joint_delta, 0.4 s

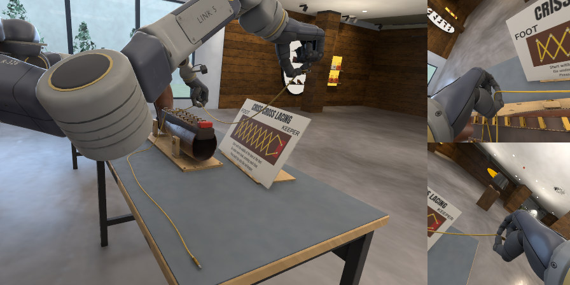R joints 36 93 -56 70 57 -59 21, 716 -194 376, 49 9 -87, 85 17 50, 0, tips 17 38 106, 19 53 108, 7 45 63, -10 43 56, -22 42 51. L joints 47 91 -77 58 59 -74 44, 664 418 186, 0 0 -100, -85 -53 0, 0, tips 17 -40 106, 20 -49 107, 6 -45 63, -10 -43 56, -22 -42 51. Torso joints 514. Base. Camera 338 -706 391, 33 90 -29, 95 -32 8

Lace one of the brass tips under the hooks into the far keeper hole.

Rt501519490i506477474r500500500l500500500 L500500500500500500500501t504477483i505521482m500501501r500501500l500500500 B500500500
